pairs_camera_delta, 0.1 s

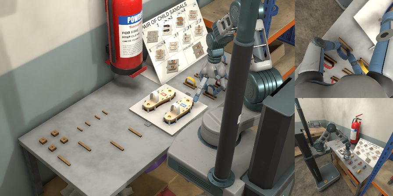R 288 -41 1976, 0 77 63, -74 -42 52, 36, tips 0 -27 155, 117 0 144, 0 28 157, -117 0 144. Base. Camera 1263, 0 -77 -63

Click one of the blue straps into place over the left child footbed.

position x=-9 y=-14 z=-14 grip=-15 thumb thumb_x=+0 thumb_y=+29 thumb_z=-18 index index_x=-7 index_y=+0 index_z=+5 middle middle_x=+0 middle_y=-47 middle_z=-35 ring ring_x=+6 ring_y=+0 ring_z=+4 | base forward=+0 left=+0 turn_left=+0.0
